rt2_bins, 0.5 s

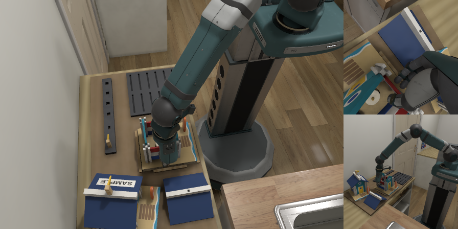R 336 -492 977, -55 -15 -82, 82 6 -57, 23, tips 16 28 124, 22 66 125, 4 66 126. Base. Camera 716 -542 1741, -54 11 -83, 19 98 1

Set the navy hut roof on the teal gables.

0 137 132 171 119 120 128 185 127 126 128 128 130 128 128 130 128 128 128 128
